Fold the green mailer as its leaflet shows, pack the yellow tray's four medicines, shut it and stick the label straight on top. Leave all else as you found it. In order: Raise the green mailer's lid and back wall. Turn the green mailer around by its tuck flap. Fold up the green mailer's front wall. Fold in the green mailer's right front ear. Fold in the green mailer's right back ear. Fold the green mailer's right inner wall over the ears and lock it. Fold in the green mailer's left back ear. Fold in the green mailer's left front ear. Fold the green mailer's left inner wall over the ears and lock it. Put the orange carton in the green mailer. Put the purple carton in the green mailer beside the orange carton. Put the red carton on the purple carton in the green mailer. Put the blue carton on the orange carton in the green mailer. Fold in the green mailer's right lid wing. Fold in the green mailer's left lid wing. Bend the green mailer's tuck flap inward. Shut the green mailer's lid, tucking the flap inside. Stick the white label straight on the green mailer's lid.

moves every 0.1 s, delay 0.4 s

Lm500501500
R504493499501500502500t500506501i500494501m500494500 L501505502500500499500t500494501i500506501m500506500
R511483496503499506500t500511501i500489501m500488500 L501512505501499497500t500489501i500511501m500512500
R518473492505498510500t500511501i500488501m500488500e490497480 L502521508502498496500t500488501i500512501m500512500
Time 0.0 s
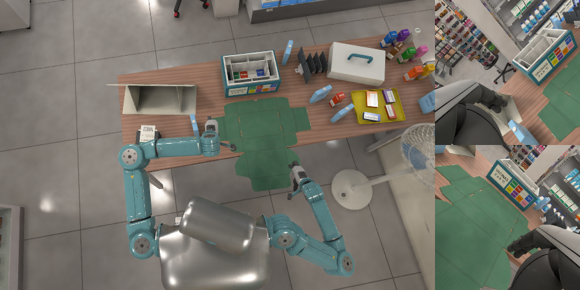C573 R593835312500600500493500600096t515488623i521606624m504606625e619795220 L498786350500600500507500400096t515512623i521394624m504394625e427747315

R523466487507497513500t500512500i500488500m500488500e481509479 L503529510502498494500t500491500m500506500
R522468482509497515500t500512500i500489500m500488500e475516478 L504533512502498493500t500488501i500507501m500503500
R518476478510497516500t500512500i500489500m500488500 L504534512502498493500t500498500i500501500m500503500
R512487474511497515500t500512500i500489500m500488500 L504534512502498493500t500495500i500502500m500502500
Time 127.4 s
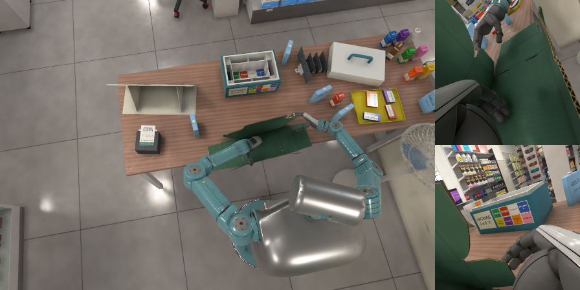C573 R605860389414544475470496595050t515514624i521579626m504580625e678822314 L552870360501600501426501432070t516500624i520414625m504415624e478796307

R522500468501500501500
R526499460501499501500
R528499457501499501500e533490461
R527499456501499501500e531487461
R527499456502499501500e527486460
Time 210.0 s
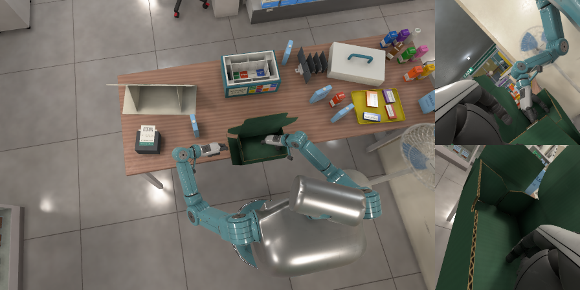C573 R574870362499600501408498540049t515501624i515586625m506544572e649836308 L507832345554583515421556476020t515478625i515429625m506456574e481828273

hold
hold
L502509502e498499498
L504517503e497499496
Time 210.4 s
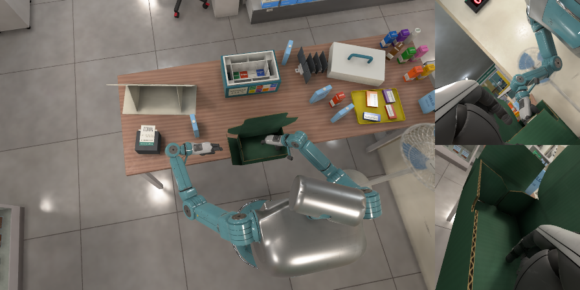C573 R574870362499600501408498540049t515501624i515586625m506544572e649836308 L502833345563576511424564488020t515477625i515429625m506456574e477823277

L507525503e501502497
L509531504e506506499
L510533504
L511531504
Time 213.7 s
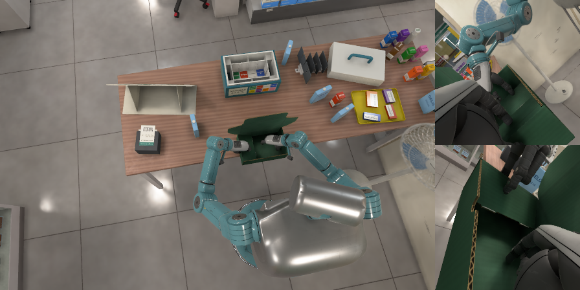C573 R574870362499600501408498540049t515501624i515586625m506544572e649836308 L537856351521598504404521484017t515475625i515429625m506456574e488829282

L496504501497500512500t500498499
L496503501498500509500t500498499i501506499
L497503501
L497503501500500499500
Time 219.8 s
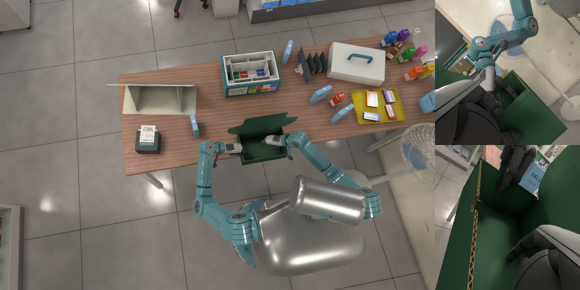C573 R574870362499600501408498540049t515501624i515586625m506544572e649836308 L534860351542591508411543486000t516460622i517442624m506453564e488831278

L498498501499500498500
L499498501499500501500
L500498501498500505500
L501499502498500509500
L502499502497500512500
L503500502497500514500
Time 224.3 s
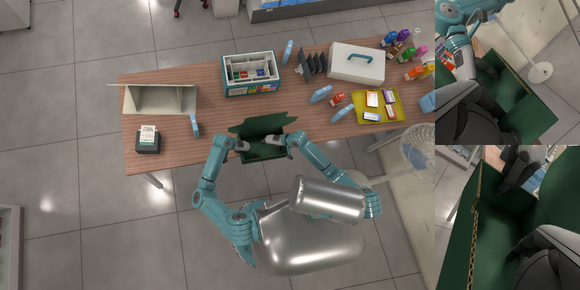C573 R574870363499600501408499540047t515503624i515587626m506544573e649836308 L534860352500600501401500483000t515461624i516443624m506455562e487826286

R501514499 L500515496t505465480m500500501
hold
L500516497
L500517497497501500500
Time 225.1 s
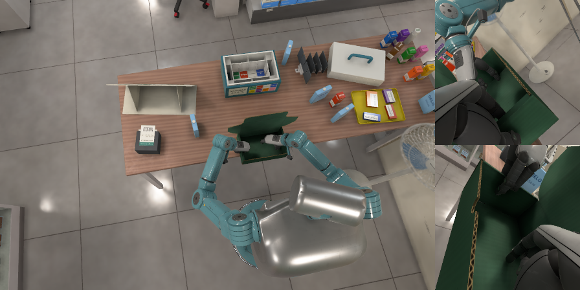C573 R574870363499600501408498540048t514502624i515586626m506544573e649836308 L534861352500600502401501483000t515461623i516443624m506454561e487827285

R499502502 L499502502500500500500
hold
L500503502
R501502499
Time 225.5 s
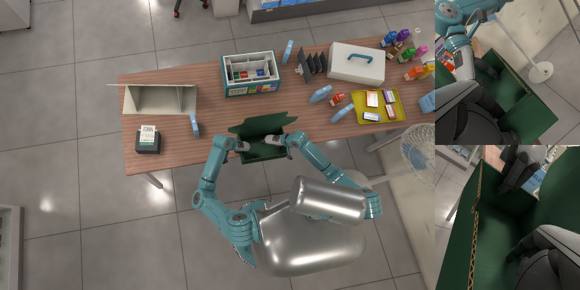C573 R574870363499600501408498540048t514502624i515586626m506544573e649836308 L535861352500600502401501483000t515461623i516444623m506454561e487827286

hold
Lt504470485i505527486
Rt500500501i500502500m500500501 Lt501487495i502512495
L500502499499500499500t500501500i499500500
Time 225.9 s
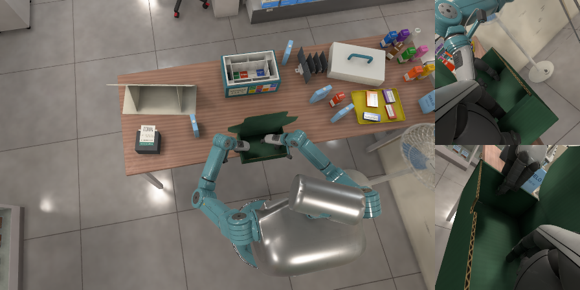C573 R573870363499600501408499540046t515504624i515587626m506544573e649836309 L534861352500600503401500483000t515461623i516443624m506455562e487827286

Rt501500500 L500501498t500501500i500499500
L500501498498500500500t500501500i500499500
L500500498t500501500i500498500
L500500498499501500500t501504500i500496500
L499499498t501511500i500491500m500499504
L499499498499500499500i499492501m500501507
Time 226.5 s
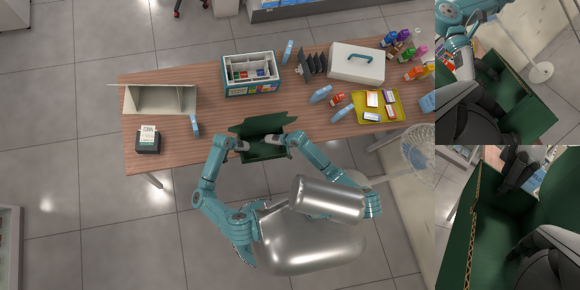C573 R573870364499600501408499540047t515504625i515589626m506544574e649836309 L534861352500600502401501483000t515463624i516441624m506455562e487826285

Lt500506501i499495501m500502508
Li500500501m500503505
Li500501500m500500506
Lm500499507
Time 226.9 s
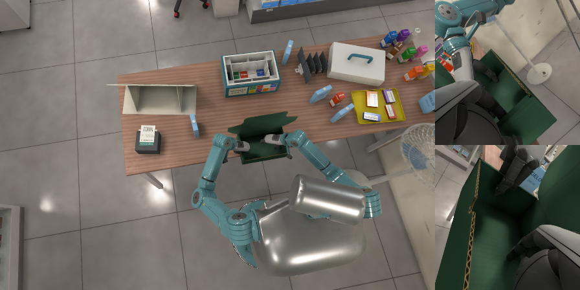C573 R573870364499600501408499540047t515504624i515589626m506544574e649836309 L534860351500600500401500484007t515468624i516437624m506455563e487826286

hold
Lt500502500i500498500m499499506
R500498500 L500500500t500508500i500493500m499499506
R500493500 L500495500t500512500i500489500
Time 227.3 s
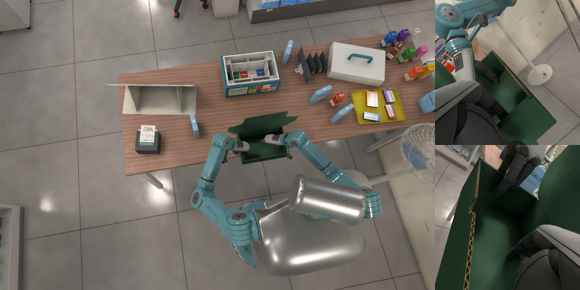C573 R573870363499600501408499540047t515504624i515589626m506544574e649836309 L534859351501600500401501484014t515474625i516432625m507457570e486826285

R500481501 L501487500
R501470500 L501480501m500499500
R501461500 L500477501m500500498
R500457500 L500478500
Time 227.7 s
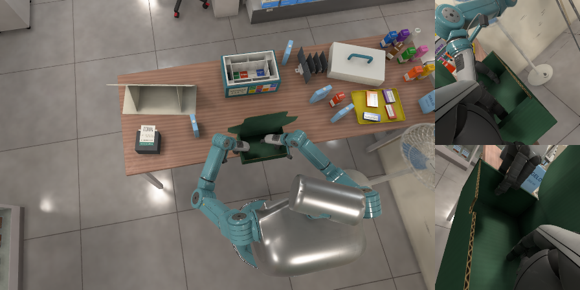C573 R574869363499600501408499540047t515504624i515589626m506544574e649836309 L534859351501600500401501484017t515476625i516430625m506457574e486826286

R500461500 L500481500m500501497
R500469500 L500485500
R500482500 L500491500
hold
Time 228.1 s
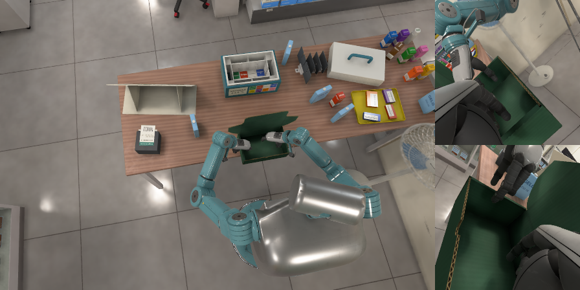C573 R574858363499600501408498540047t515504624i515589626m506544574e649834312 L534851351501600499401501484032t515485625i515421625m506456577e485824288

hold
hold
hold
R500500500
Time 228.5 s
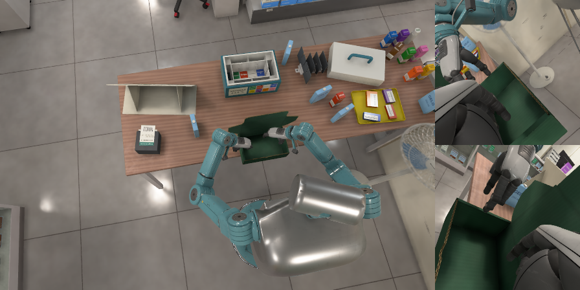C573 R574845363499600501408498540047t515504624i515589626m506544574e647831318 L534845351501600499401501484032t515486625i515421625m506457574e484822290

R500499499 L500500499
hold
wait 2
Li500499501
Lt500505500i500493501m500499508
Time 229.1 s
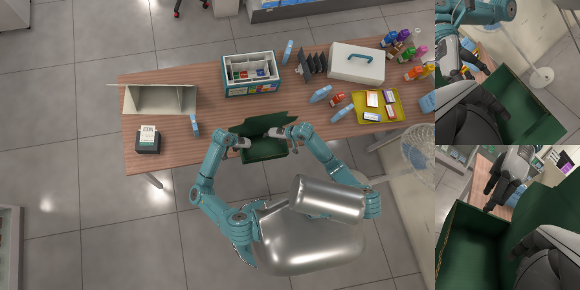C573 R574844363499600501408499540047t515504624i515589626m506544574e647831318 L534845351501600499401501484032t515486625i515421625m506457574e484822290

Lt500514501i502484501m499492528
Lt500521499i505479499m498465546
Lt500521498i505482498m498443541
Li504489498m499454523
Lm500472504
Lm500486499
hold
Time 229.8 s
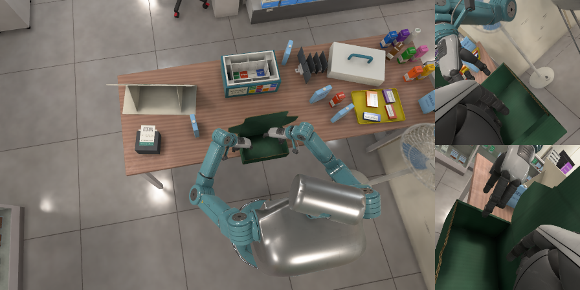C573 R574844363499600501408499540047t515504624i515589626m506544574e647831318 L534845351501600499401501484057t515499625i517405626m505448604e484822290

hold
hold
Rt500497500i501504500m500500508
Rt500491500i503510500m499509529
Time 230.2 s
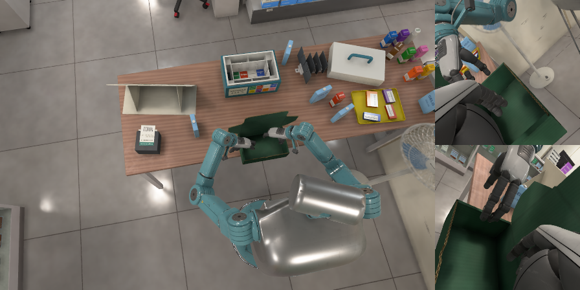C573 R574844363499600501408499540047t515504624i515589626m506544574e647831318 L534845351501600499401501484096t515512623i521394624m504399626e484822290

Rt500486500i505514499m498537547
Rt500487499i505511498m498559540
Rm499545522
Rm500527503
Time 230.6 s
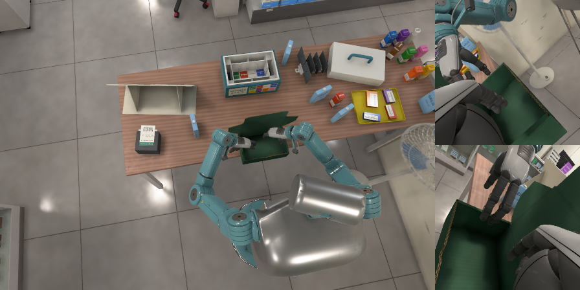C573 R574844363499600501408499540050t515503624i515592626m506543579e647831318 L534845351501600499401501484096t515512623i521394624m504394625e484822290

Rm500512499
Rm500508499
R502499499 L499498499500499501500
R506497498501502500500 L497495499500495501500
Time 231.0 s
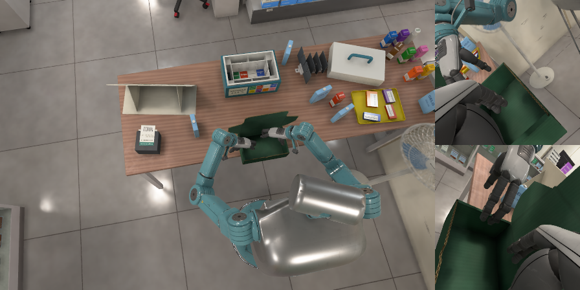C573 R574844363499600501408499540096t515488623i521602625m504597626e647831318 L534845351501600499401501484096t515512623i521394624m504394625e484822290

R511494496501504501500 L495491498500490500500
R516491495500506501500 L494487497500486500500
R519489495500507501500 L493485496500483500500
R520489495500508501500 L493485496500482500500
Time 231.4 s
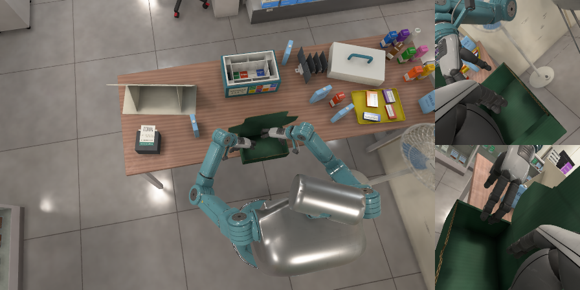C573 R574844363499600501408499540096t515488623i521601626m504606625e647831318 L534844350500600499402500482096t515512623i521394624m504394625e484822290

R520489494500508501500 L493485496500482500500
R520489495500507501500 L494486496500483500500
R520488496500507501500 L494487496500483500500
R520488497499508501500 L494487496500483500500
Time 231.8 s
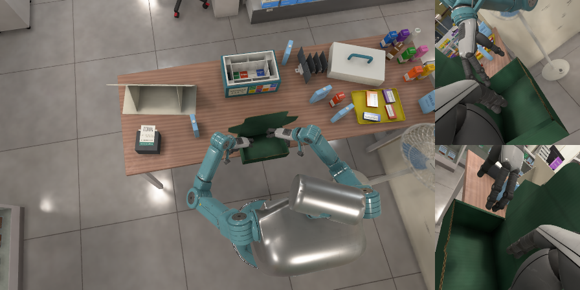C573 R581840361497600502413497548096t515488623i521601626m504606625e652832315 L531839349500600499408500462096t515512623i521394624m504394625e481822286

R520488498499508501500e507501496 L494488496500482500500e500502495
R520487499500508500500 L495489496500482500500
R519487500500508500500 L495489497500482500500
R519487501499508500500 L495490497500483500500
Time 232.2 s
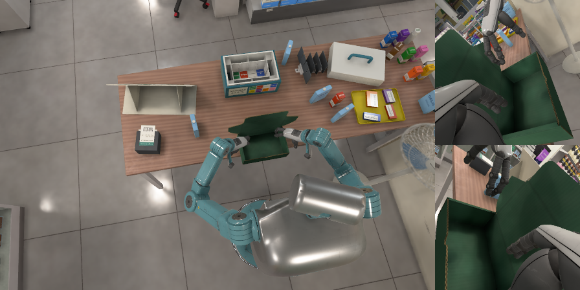C573 R590835359496600502419495558096t515488623i521601626m504606625e657832313 L528833348500600500421500439096t515512623i521394624m504394625e479822283

R519487502499508499500 L496491497499483500500
R519486504499508498500e513489510 L496491498499482500500
R518488504499507497500e518485512 L496492498500483500500
R514492503498505497500e516486511 L497494499500487501500
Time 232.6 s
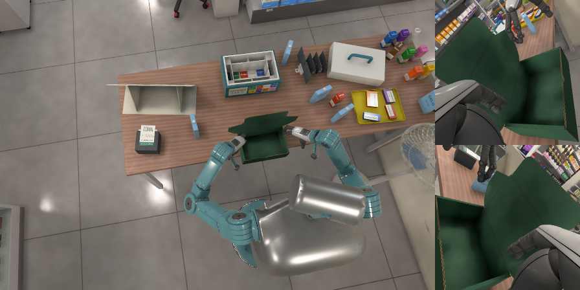C573 R598830358495600502426495567096t515488623i521601626m504606625e661832312 L526828346501600500440500420096t515512623i521394624m504394625e479823281

R509495502499503497500e510490508 L498496499500491501500e497496503
R504498502
hold
R500500500
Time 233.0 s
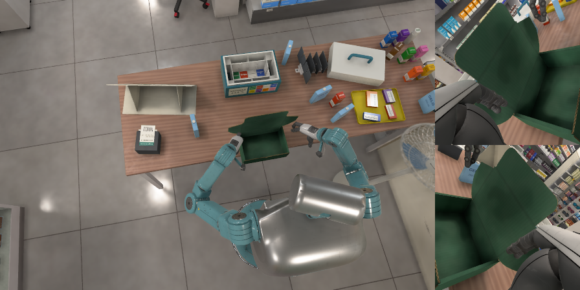C573 R606824360498600501434498575096t515488623i521601626m504606625e666828315 L524824345501600500461500408096t515512623i521394624m504394625e479823282

hold
R504503500500501501500t500504501i500499500m500496500 L496500499
R512510500500505502500i500498500m500495500e520499487 L487500497500498499500
R524516500500510502500t500506501m500495500e533498477 L477500494501496499500
R537517500501514503500m500496500 L467500491502494500500
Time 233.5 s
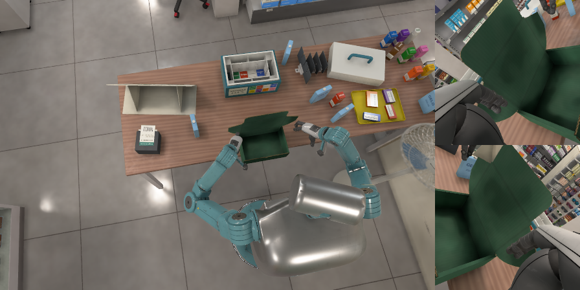C573 R608823360500600501435500576096t515488623i521601626m504606625e669825317 L524823345500600500466500406096t515512623i521394624m504394625e478822282

R547512500501517503500i501504498m500497500 L460501489502493500500
R552503500500519502500 L458500489502493500500
R552495501500519501500t500505501i500506499 L458500489502493500500
R550487504499519500500t499500500i500508498 L458500489502493500500
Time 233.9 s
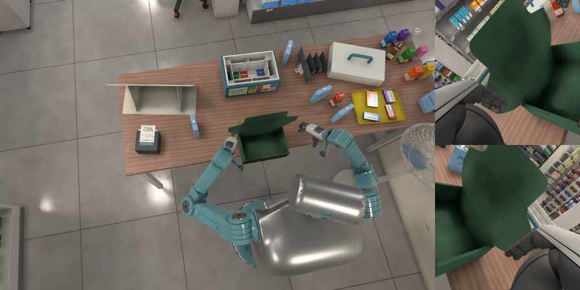C573 R615828360497600501443498582089t516494624i520595627m504601625e676825311 L517823343501600501470501405096t515512623i521394624m504394625e476822278

R545482506498519499500t500499500i500503498 L457500489502493500500e494497468
R537480509498519497500t500499500 L457501490502493500500e498499471
R528481511498517496500t500508501i500497501m500497500e512481516 L460501490502494500500e499500476
R517484512498514497500t500500499i500502500m500499500e515475518 L468500492502495500500
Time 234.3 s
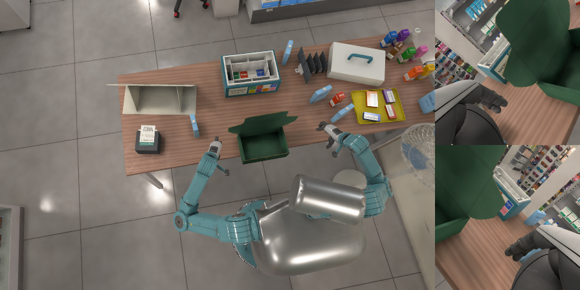C573 R636828360494600503467496594086t515497625i521598627m504599625e689824296 L499824339501600504480504402096t515512623i521394624m504394625e468819263

R509489509499510497500t500498499i500499500m500501500e513478514 L478500495501496500500
R504495504i500498499m500501500e506488507 L490500497
Ri500500499m500501500e502497502 L497501499
Ri500503498
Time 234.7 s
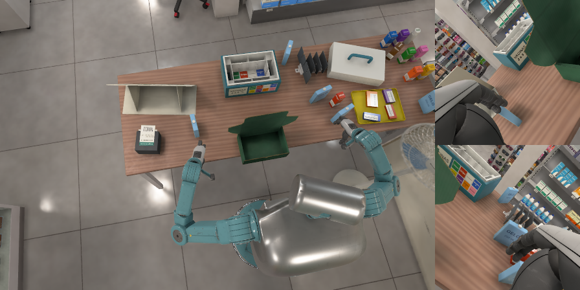C573 R651820364498600501493499600084t515499625i521600626m504597625e694818298 L482824335502600507489508401096t515512623i521394624m504394625e466818251

Ri500504498
Ri501504498 B500498502
Ri501504498 B502490512
Ri500504498 B505478527
Ri500504498 B507465542
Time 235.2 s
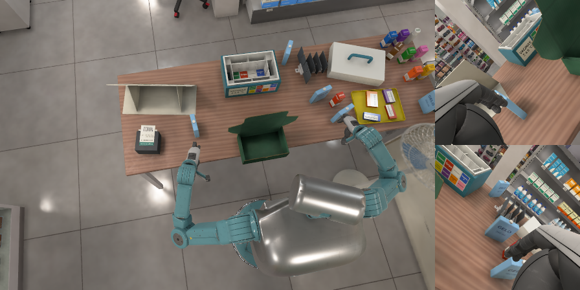C573 R653818366500600500499500600085t515496624i521594627m504598625e698812302 L478824334502600508492508401096t515512623i521394624m504394625e466819248

Ri500504498 B510454554
Ri500504498 B512447563
Ri500504498 B514443568
Ri500504498 B514442570
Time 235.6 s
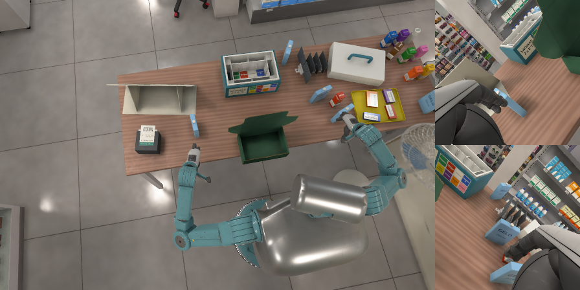C573 R652818370500600500495500600085t515496624i521594628m504598625e700812308 L478824331501600508496508400096t515512623i521394624m504394625e471819245

Ri501505498 B513444567
Ri501505498 L500500500 B512449561
R499500500i500505498 B510457551
Ri500504498 B507468539
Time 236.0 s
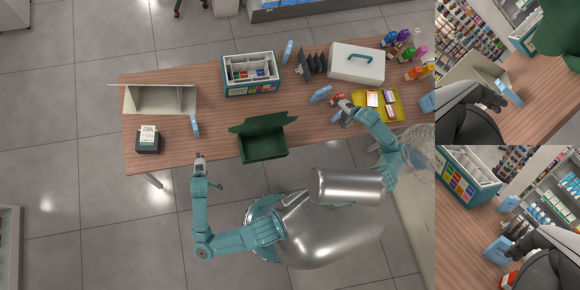C573 R649818390500600500477500597085t515496624i521594628m504598625e707812338 L486824320500600508514508401096t515512623i521394624m504394625e494819234

Ri500504498 B504481524
Ri500504498
Ri500504498
Ri500504498
